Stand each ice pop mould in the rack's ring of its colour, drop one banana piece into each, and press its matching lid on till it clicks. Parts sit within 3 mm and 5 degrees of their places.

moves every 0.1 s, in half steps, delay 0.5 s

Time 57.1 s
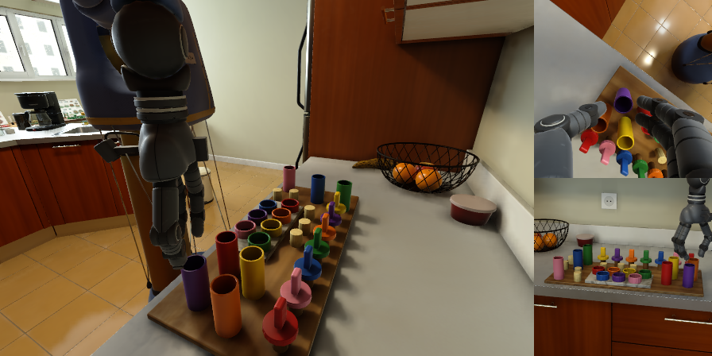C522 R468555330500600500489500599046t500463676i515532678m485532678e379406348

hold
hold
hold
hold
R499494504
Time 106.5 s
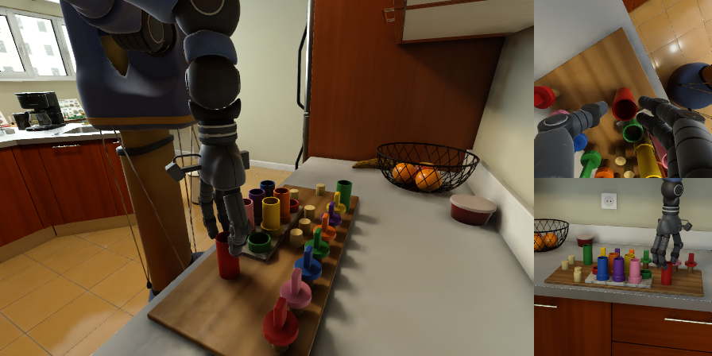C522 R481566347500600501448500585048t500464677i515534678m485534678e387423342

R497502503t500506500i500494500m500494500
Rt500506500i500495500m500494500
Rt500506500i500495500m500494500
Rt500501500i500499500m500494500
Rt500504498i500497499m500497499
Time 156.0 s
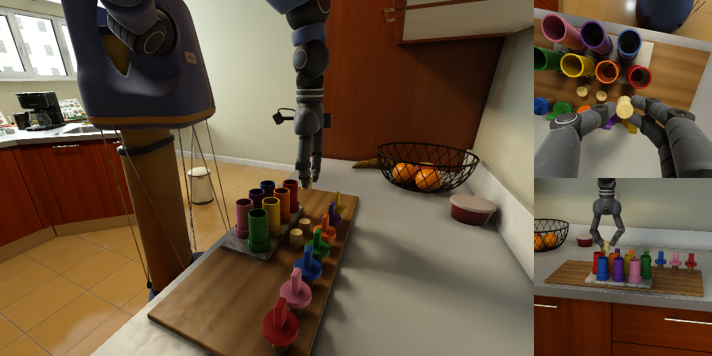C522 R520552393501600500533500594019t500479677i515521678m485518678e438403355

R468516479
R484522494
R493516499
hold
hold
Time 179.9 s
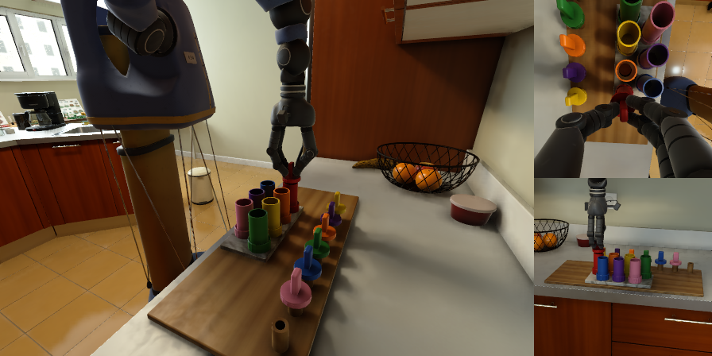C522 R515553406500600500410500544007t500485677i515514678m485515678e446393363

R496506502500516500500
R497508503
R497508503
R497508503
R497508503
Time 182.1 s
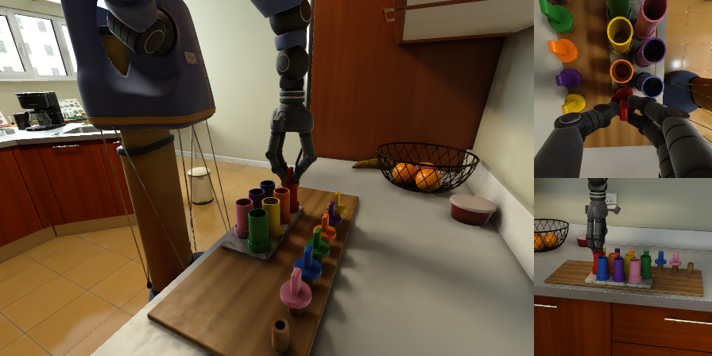C522 R514552406500600500415500553014t500481677i515517678m485518678e445393362

R581530471500492497500
R559534478499494499500
R540536486499496499500
R522536493500498497500
R508530500498498496500
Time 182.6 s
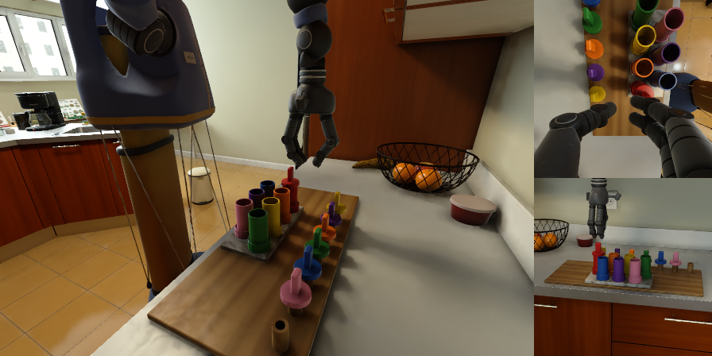C522 R533549399499600501412499548021t500478677i515521678m485521678e455391369

R499516501
R499502501
R497498503
hold
hold
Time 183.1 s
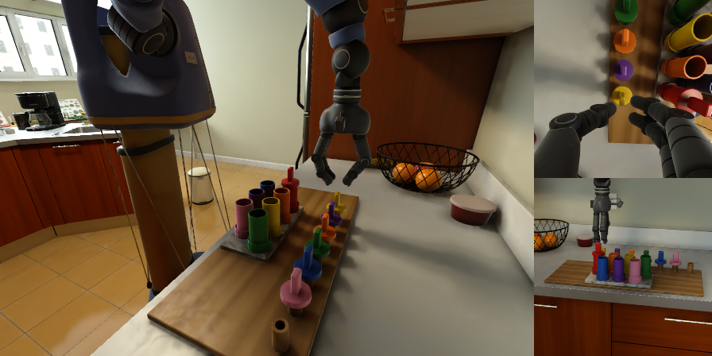C522 R544558395499600500410499544021t500478677i515521678m485521678e466397371

hold
R499510501
R499522501500498500500
R500528503
R500528503
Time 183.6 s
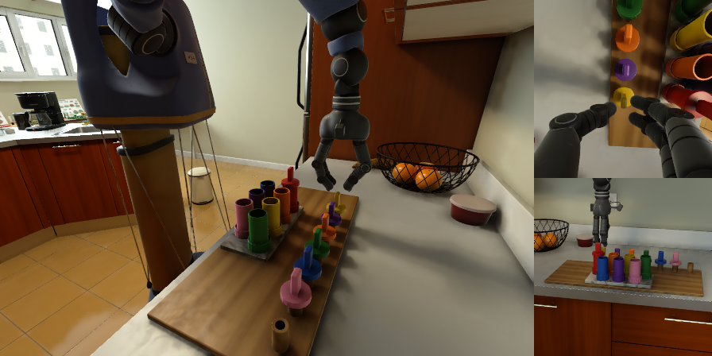C522 R544560395500600500410500544021t500478677i515521678m485521678e466398371

R497526503
R497520503
R497512503
R497508503
hold
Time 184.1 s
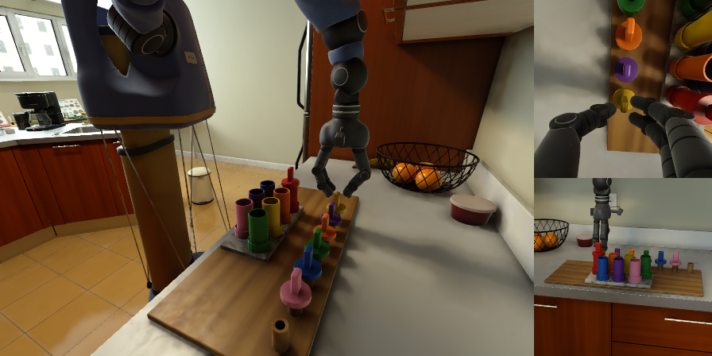C522 R544566395500600500410500543021t500478677i515521678m485521678e469401371

hold
hold
R497500503t500505500i500495500m500496500
R499502501t500506500m500495500
R499500501t500506500i500494500m500495500
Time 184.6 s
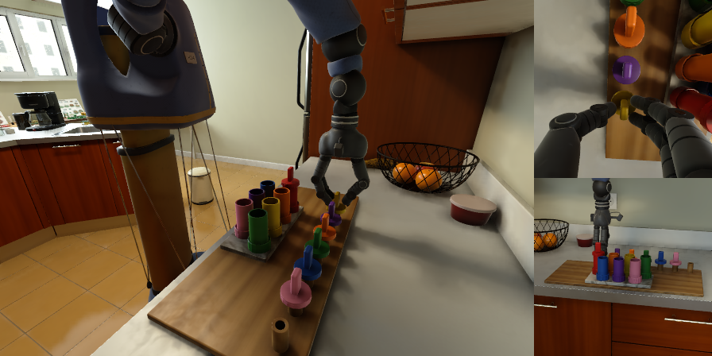C522 R544570395500600500410500543021t500478677i515521678m485521678e471404371

Rt500506500i500494500m500495500
Rt500506500i500494500m500495500
Rt500502499i500498499m500499499
Rt500504498i500497498m500497499
R499494501t500506497i500496498m500496498
R499474501
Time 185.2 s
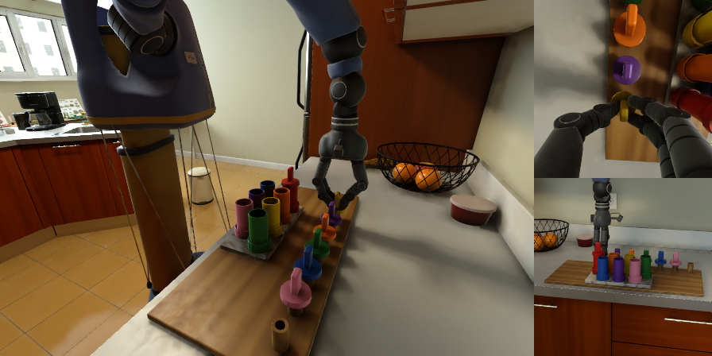C522 R544571395500600500410500543010t500484677i515516678m485516678e471404371

R497448503i500495498
R489428500
R473420494
R446432482
R421448470e412484462
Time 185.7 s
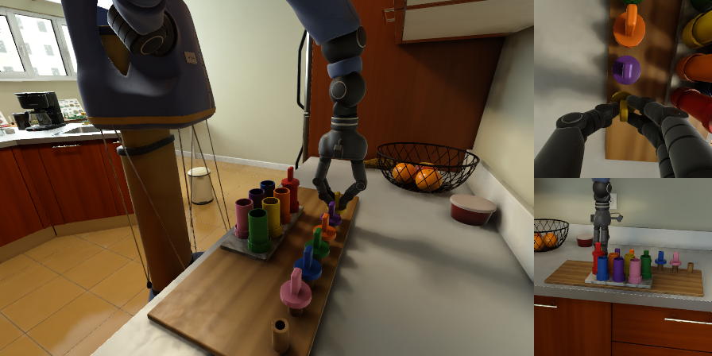C522 R544569395500600500410500543007t500485677i515515678m485515678e470403371

R407460465
R402466464
R404468465
R405468467500502503500
R411474469
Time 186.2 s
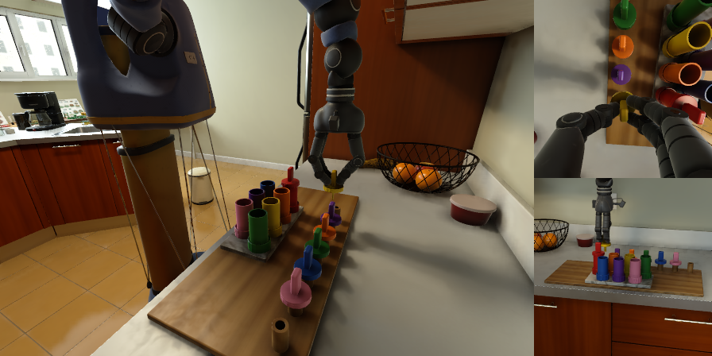C522 R536553392501600500410501543007t500485677i515514678m485515678e452393366

R420484472
R445514479
R476542491
R493550499
R499538501
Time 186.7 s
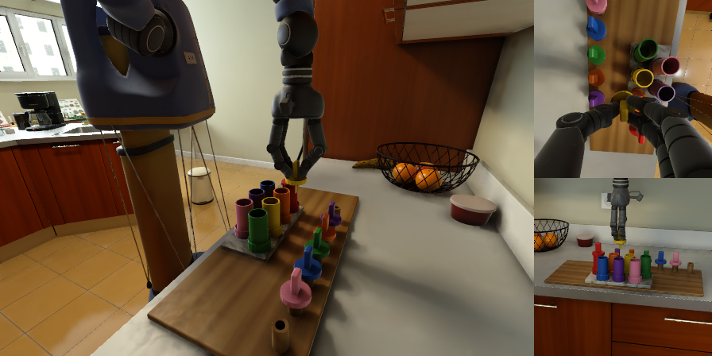C522 R509543381502600501410501544007t500485677i515514678m485515678e422392356

R497518503
hold
hold
hold
hold
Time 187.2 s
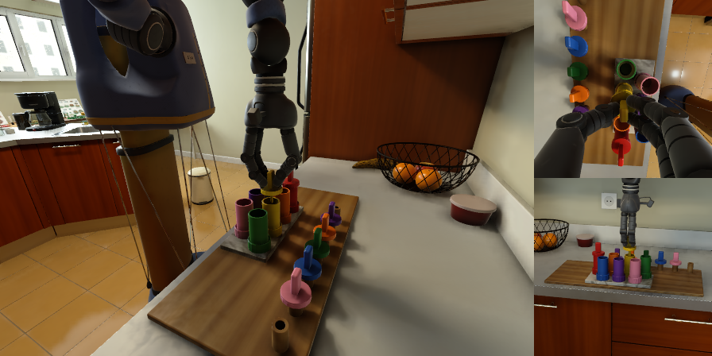C522 R502552378500600500410500544007t500485677i515514678m485515678e420398353

R500500503500510500500
R499504501500518500500
R497506503500514500500
R497508503
R497508503
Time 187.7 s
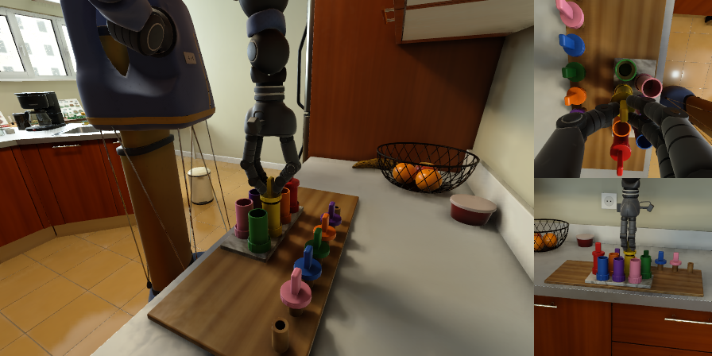C522 R501553378500600500410500544007t500485677i515514678m485515678e419398353

R497508503
R497508503
R497508503
R497510503
R497512503
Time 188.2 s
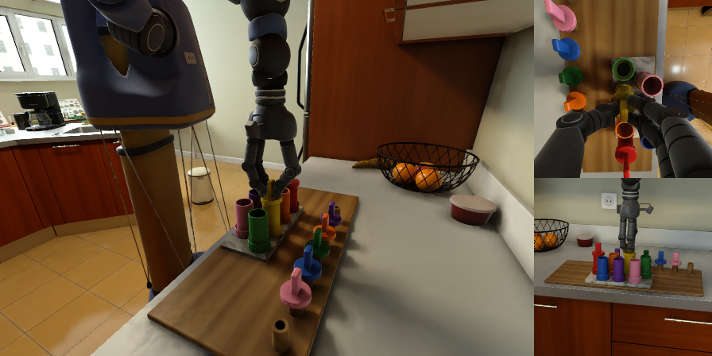C522 R501555378500600500415500552007t500485677i515514678m485515678e420400352

R497512503
R497510503
hold
hold
R497502503t500503499i500497499m500498499
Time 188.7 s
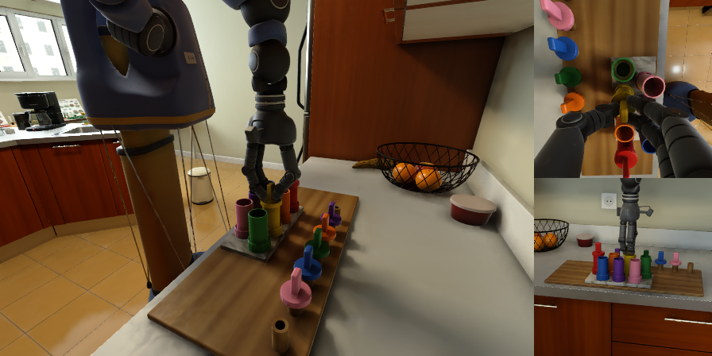C522 R501557378500600500415500552006t500486676i515514678m485514678e421401351

R497496503t500501500i500499500m500499500
R497494503t500499500i500501500m500501500
R497490503t500497500i500503500m500503500
R496472504t500496500i500504500m500504500
R502452504t500494500i500505500m500505500
R518438498500498500500i500503500
R541442489500496500500m500502500
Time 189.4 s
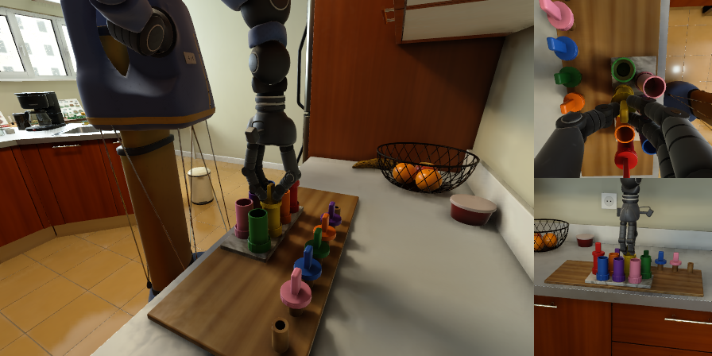C522 R501557378500600500415500552008t500485677i515516678m485515678e421401351

R567474478499494501500
R587508468499494501500
R591528467500494500500
R580532470500494497500
R560534476500494497500
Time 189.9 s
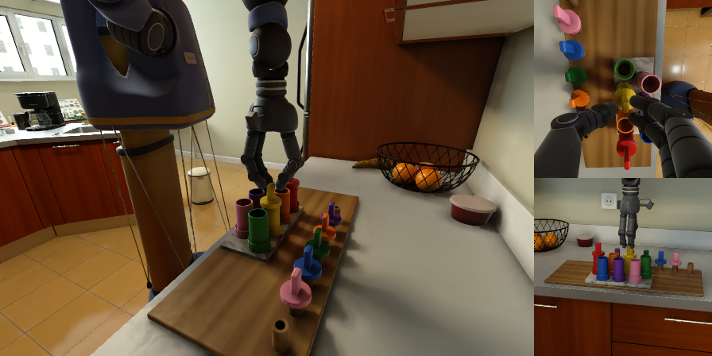C522 R504547378501600500414500551020t500479677i515520678m485521678e420395354

R539536484499494499500
R521534495
R508530500500498497500
R501516501
hold
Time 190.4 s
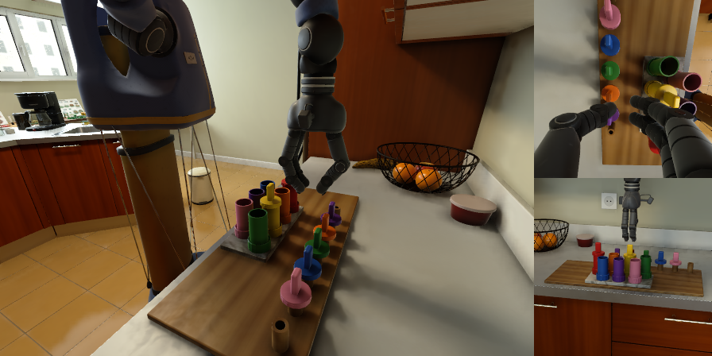C522 R527553369499600501411499546020t500478677i515520678m485521678e441397359

R497498503
hold
hold
R497508503
R496520502
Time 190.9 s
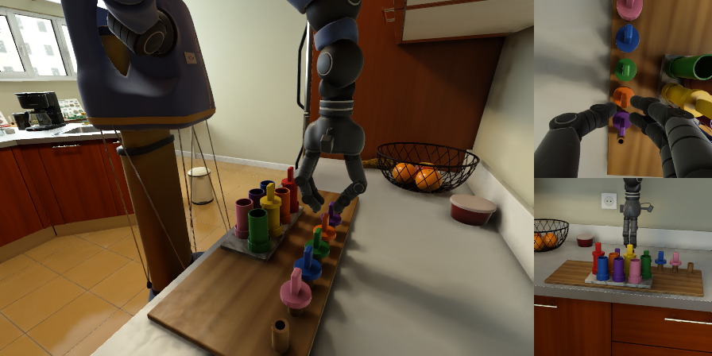C522 R531560367500600501410500544020t500478677i515520678m485521678e447401360

R497530500
R499530501
R497526503
R497520503
R497512503
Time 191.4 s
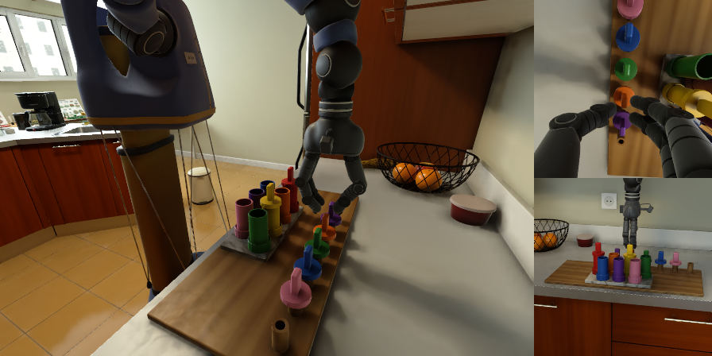C522 R531561368500600500410500544020t500478677i515520678m485521678e448402359

R499506504
R499502504
R499500501
hold
R499496501
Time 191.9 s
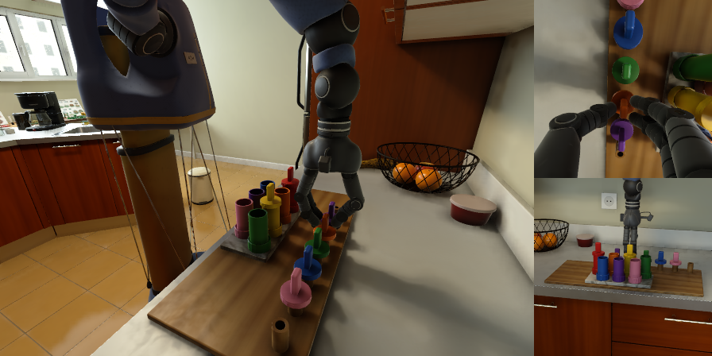C522 R531569367500600500410500544020t500478677i515520678m485521678e451406359

Rt500504500i500496500m500496500
R500498503t500505500i500495500m500495500
R500500503t500505500i500495500
Rt500505500i500495500m500495500
Rt500505500i500495500m500495500
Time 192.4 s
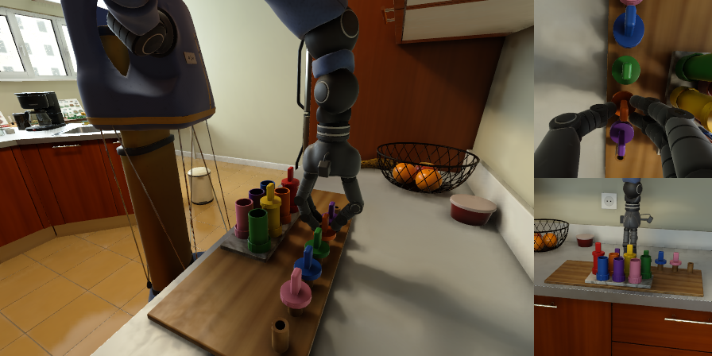C522 R531570367500600501410500544020t500478677i515520678m485521678e451407359

Rt500501500i500500499m500495500
R497498503t500503499i500498499m500498499
Rt500505497i500496498m500497498
R499494501t500504498i500497499m500499499
R499474501
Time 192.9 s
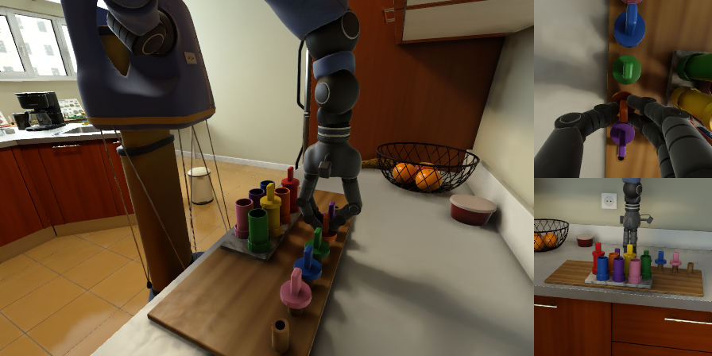C522 R531571367500600500410500544008t500484677i515515679m485515678e451407359

R496450504m500498499
R490428510t500503499
R481418521
R463426542m500497499
R444440563t500504499i500497499
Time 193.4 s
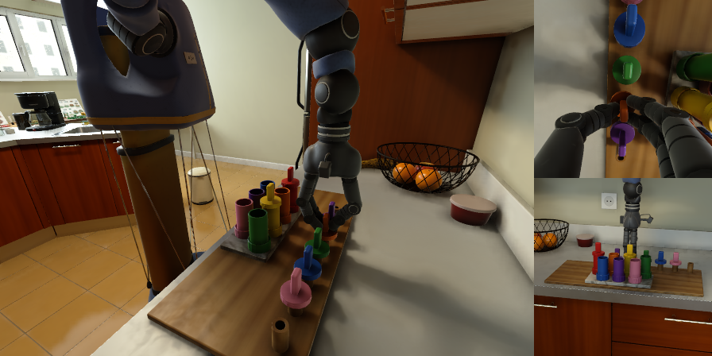C522 R531569367500600500410500544008t500485676i515515678m485515678e451406359

R436450575i500496499
R432456576t500505498m500496499
R435464573
R443478564
R465512541
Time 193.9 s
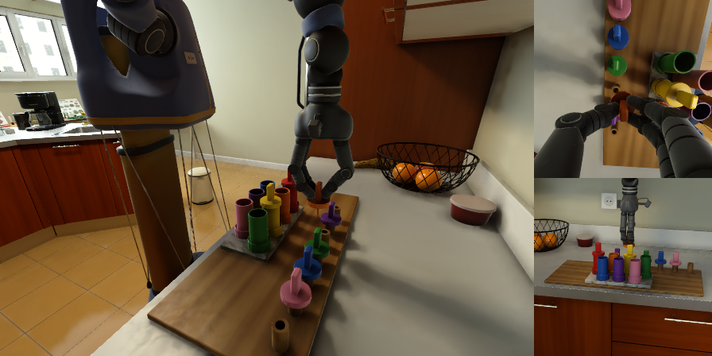C522 R522549377501600500410501544008t500485677i515515678m485515678e438395359

R485542519
R496548507
R497536503
R497516503
hold
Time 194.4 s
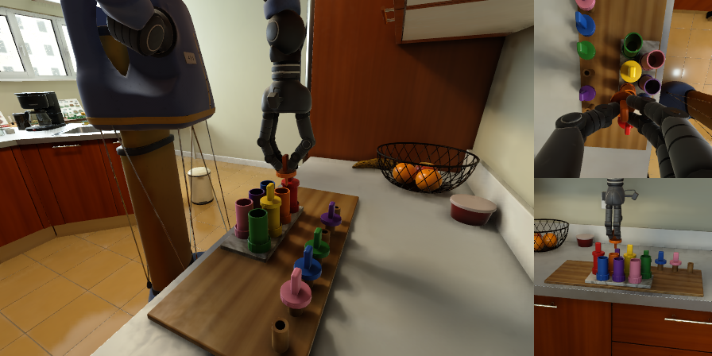C522 R508546392501600500410501544007t500485676i515515678m485515678e429391358

hold
R497496503
R499498501500502500500
R499502501500512500500
R497504503500520500500
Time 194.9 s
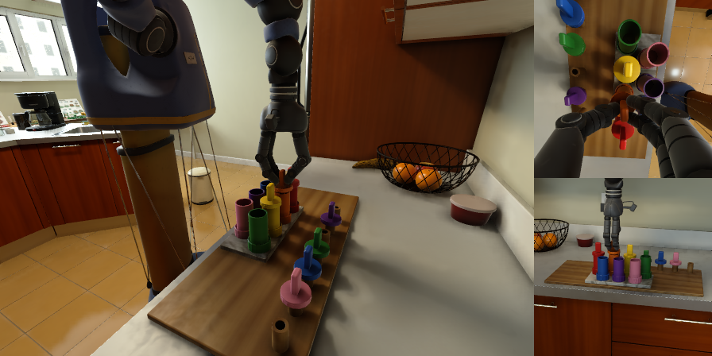C522 R508553392500600500410500544007t500485676i515515678m485515678e433395357

R497506503499514499500
R497506503499506499500
R497508503
R497510503
R497510503
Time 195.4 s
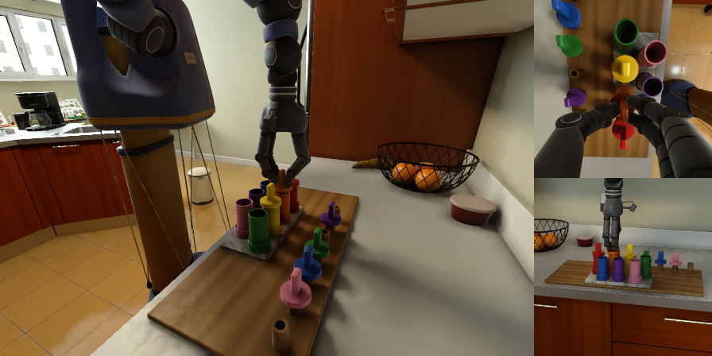C522 R508554392500600500415500552007t500485676i515515678m485515678e433396357

R499508501t500503499i500497499m500497499
R497512503
R497514503t500503499
Rt500504499m500497499
Ri500497499
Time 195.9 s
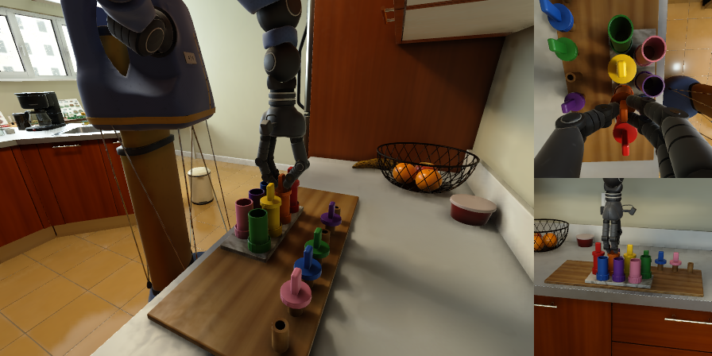C522 R508557392500600500415500553007t500485676i515514678m485515678e434398356

hold
hold
R497502503t500503499i500498499m500498499
R497496503t500501500i500499500m500499500
R497494503t500498500i500501500m500501500
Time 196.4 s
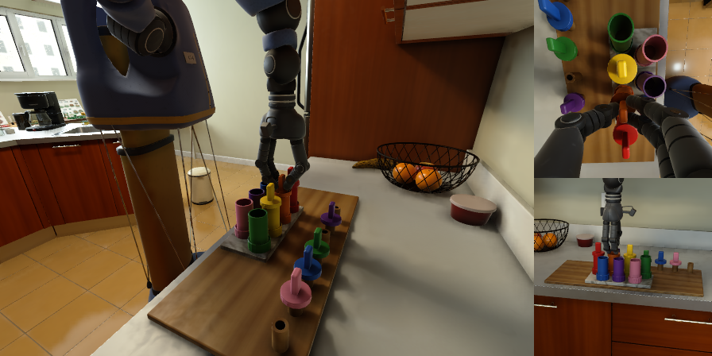C522 R508558392501600500415501553007t500485676i515514677m485514677e435399356

R496490504t500497500i500502500m500502500
R496472504t500496500i500504500m500504500
R500450503t500496500i500504500m500504500
R518438495500498500500
R541442489500494500500t500497500i500502500m500502500
R570474478499492501500i500502500m500502500
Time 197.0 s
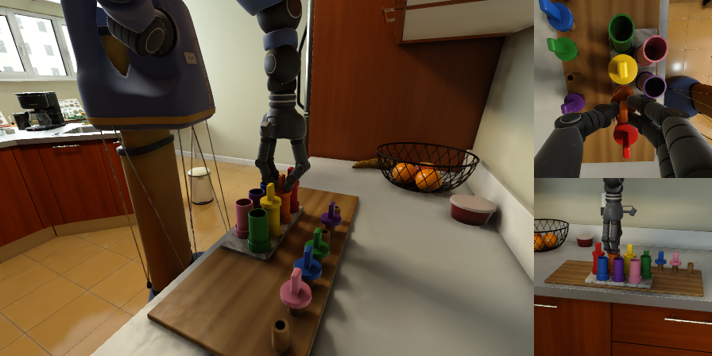C522 R508557392500600500415500553010t500483676i515516678m485516678e434398356

R588510470500492503500
R591528467500492500500
R580532470499494499500
R559532478500494497500
R539534487
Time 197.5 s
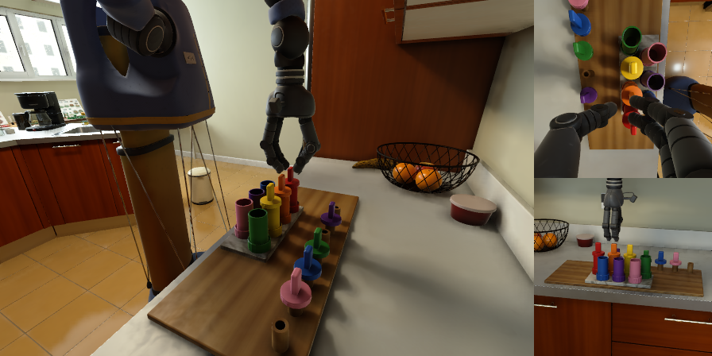C522 R516545389501600500413501550019t500478676i515520678m485520678e435391360

R520534494500496497500
R507530498
R501518501
hold
hold
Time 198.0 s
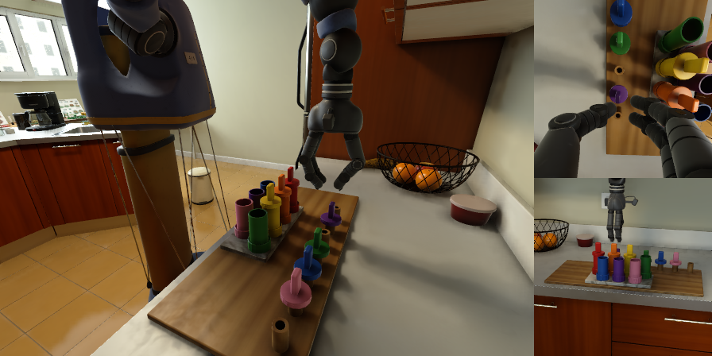C522 R537556382499600501411499545021t500478676i515521678m485521678e454396365

hold
R496508502
R497522500
R499528501
R497528503
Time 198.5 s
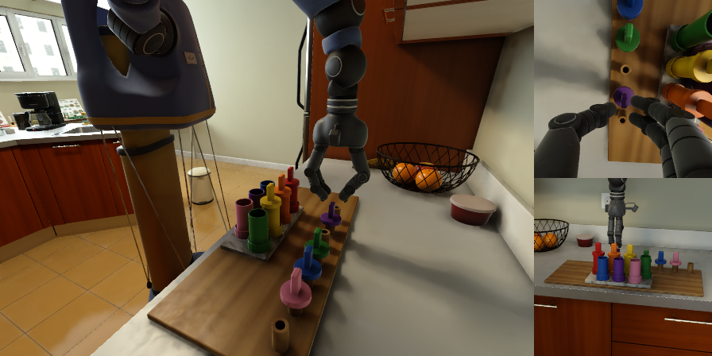C522 R538560381500600500410500544021t500478676i515521678m485521678e457399365

R497526503
R497520503
R497514503
R497506503
R500500503
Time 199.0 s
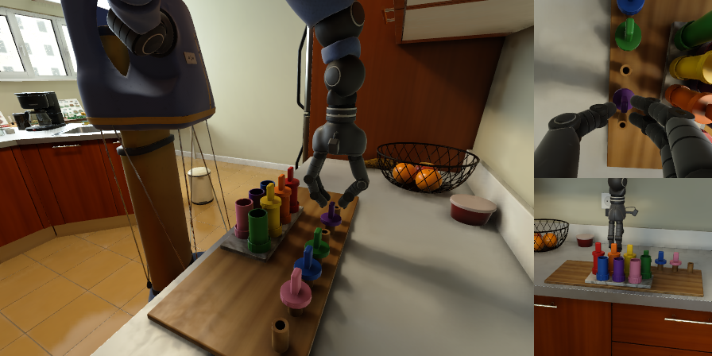C522 R537566381500600500410500544021t500478676i515521678m485521678e459402365

hold
hold
R497498503
hold
hold
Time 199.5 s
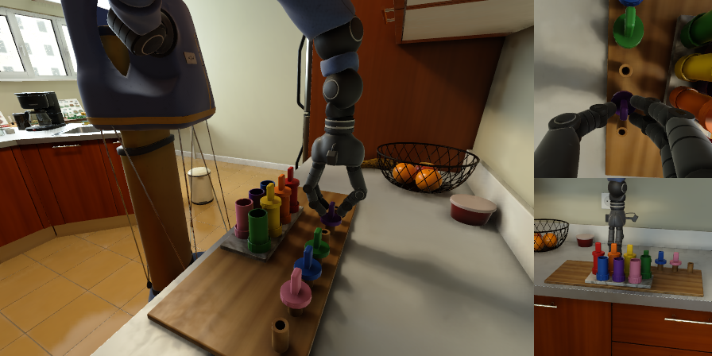C522 R537570381500600500410500544021t500478676i515521678m485521678e461405364

R499498501t500504500i500496500m500496500
R499500501
R497500503t500504500i500496500m500496500
Rt500504500i500496500m500496500
Rt500504500i500496500m500496500
Rt500504500i500496500m500496500
Rt500499500i500500501m500501500
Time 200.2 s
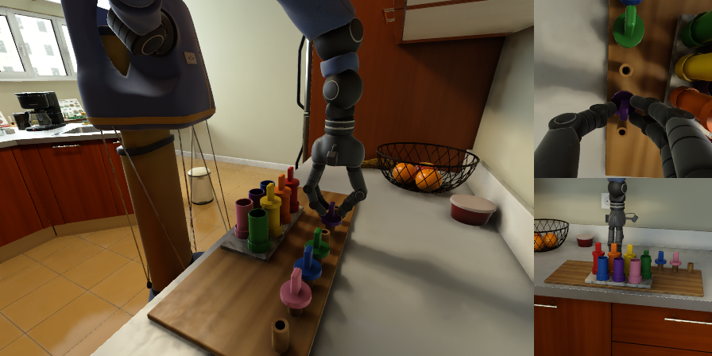C522 R537570381500600500410500544017t500480676i515519678m485519678e461405364

R499494501t500503499i500498499m500498499
R499474501t500505498i500497498m500497499
R497448503
R493422505i500496499m500496499
R486410506
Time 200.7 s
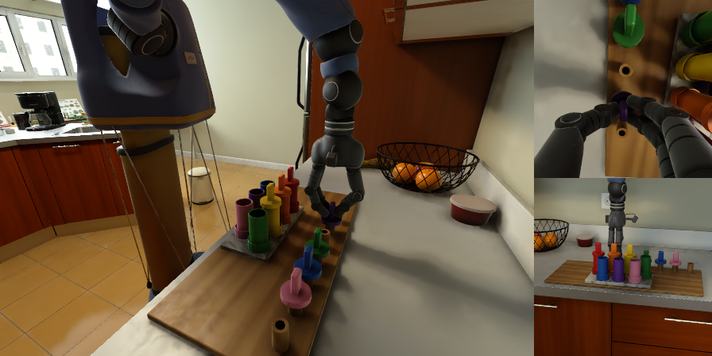C522 R537571381500600500410500544010t500483677i515515679m485515678e461405364

R469406510
R448408515t500504499
R427420517
R412436522e413478479
R403450525e410490477
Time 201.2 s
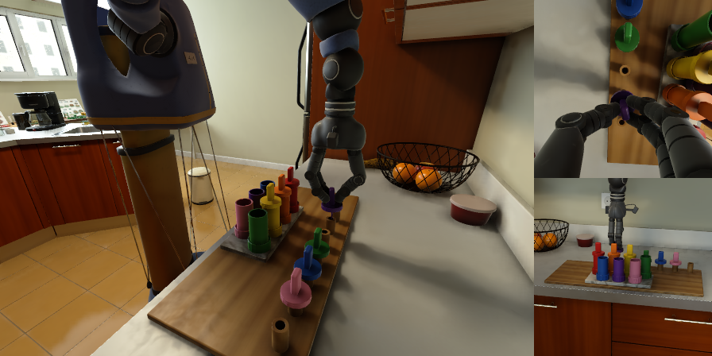C522 R535554382501600500410501544005t500486676i515514678m485513678e453397365

R400460525
R396476527
R399494526
R419528523
R443560515
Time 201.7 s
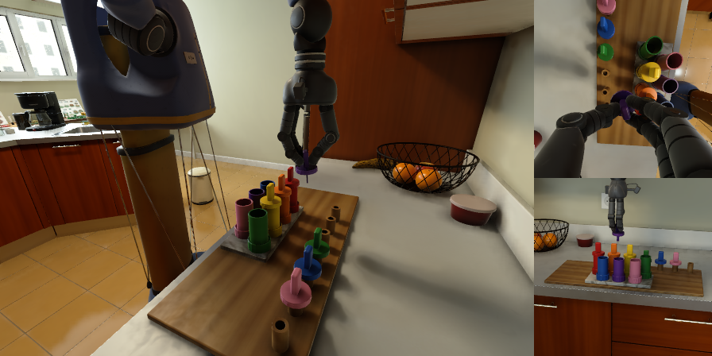C522 R516537386502600500410501544005t500486676i515514678m485513678e429387360

R471570508i500496499
R490564505t500502499i500497499
R496550504t500503499i500496499
R496534504m500497499
R494516503t500504498
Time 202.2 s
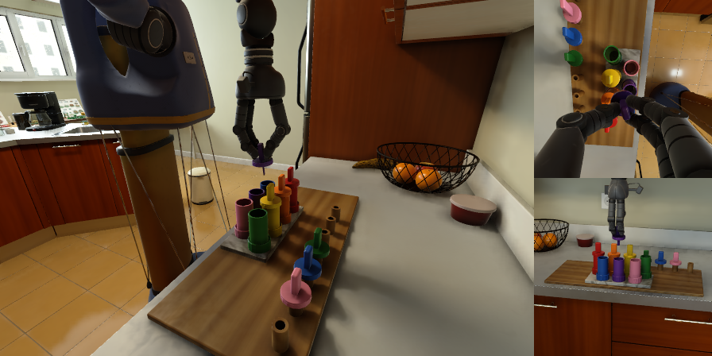C522 R493542391501600500410501544005t500486676i515514678m485513678e412392354

Rt500503499i500497499m500499500
hold
hold
hold
hold
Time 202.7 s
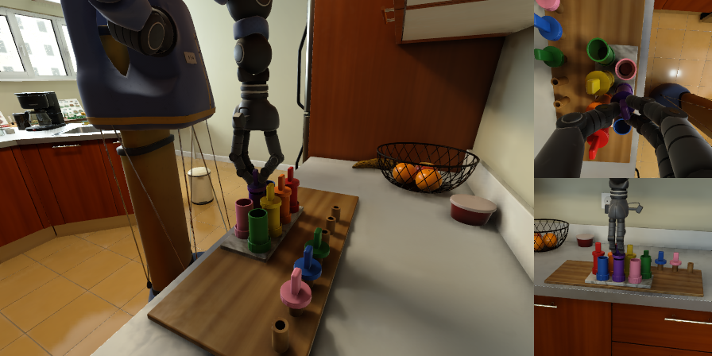C522 R492553392500600500410500544005t500486676i515513678m485513678e417399352

R500498503500508500500
R499502504500524500500
R499506504499526499500
R499508504499514499500
R499508504500504500500m500498499
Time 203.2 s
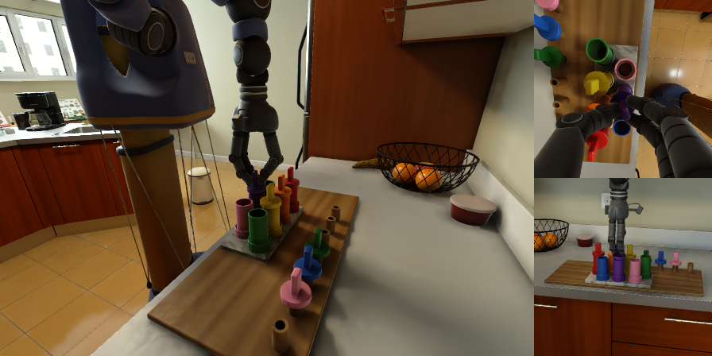C522 R492553391500600500410500544005t500486676i515513678m485513678e417399352

R499508501
R499508501
R497508503m500499500
R497510503i500497499
R499510504t500504499i500496499m500499500
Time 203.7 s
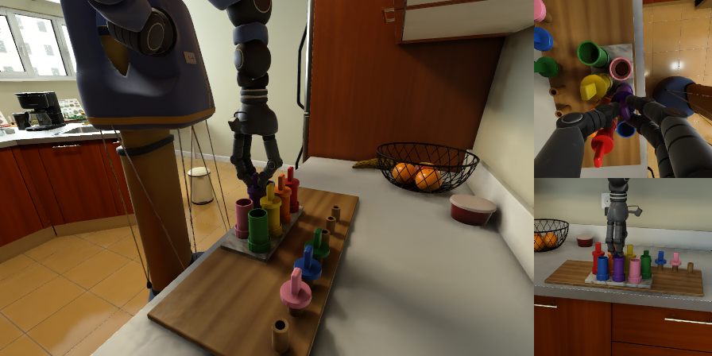C522 R493555392500600500417500556005t500486676i515513678m485513678e418401351

R497512503
Rt500504499
Rm500498499
hold
R497510503
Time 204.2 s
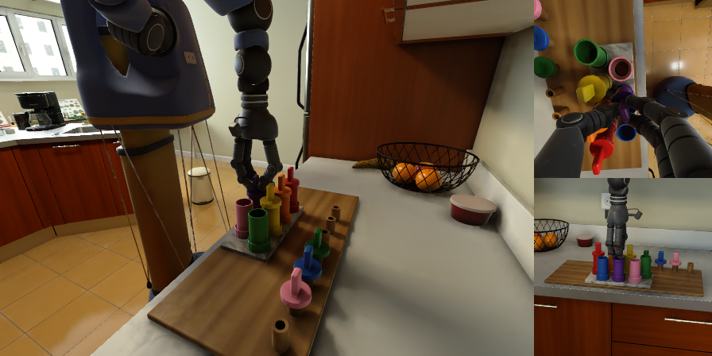C522 R493558392500600500417500556004t500486676i515513678m485512678e419402351

Rt500503499i500497499
R497502503t500501500i500499500m500499500
R496496504t500499500i500501500m500501500
R496494504t500497500i500502500m500503500
R497490503t500496500i500503500m500504500
R497472503t500495500i500504500m500505500
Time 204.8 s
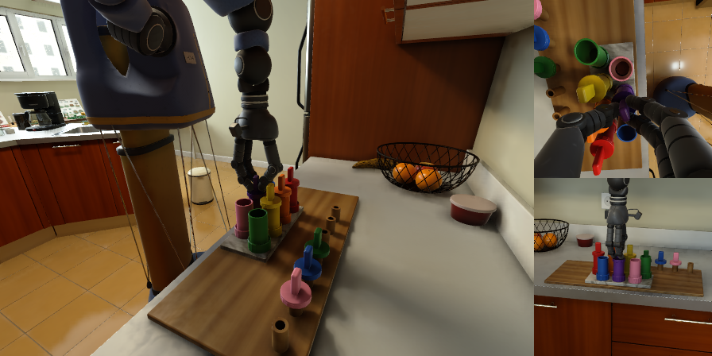C522 R493558392501600500417501556003t500487676i515513678m485511677e420402351

R499452504t500494500i500505500m500506500
R507434495500498500500m500505500
R516430482500496500500m500504501
R535452456499494501500
R553480434499492501500t500499501
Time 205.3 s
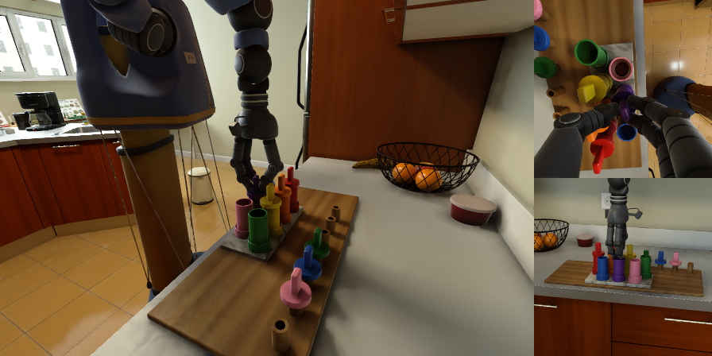C522 R493554392501600500417500556013t500481676i515517678m485516677e417401351

R562506424501492501500i500501500
R564520423500494500500
R562524424499494499500
R558524428499492499500
R553524434
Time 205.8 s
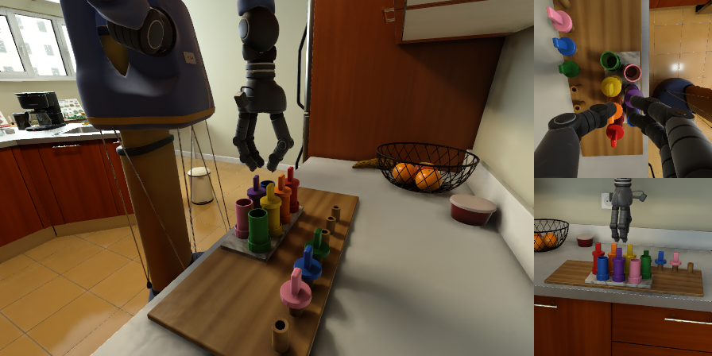C522 R500542383500600500415500553020t500478676i515520678m485521678e415394354

R549524442497494497500
R538528453497494497500
R527534468
R513534480499498499500
R501502501500500500500
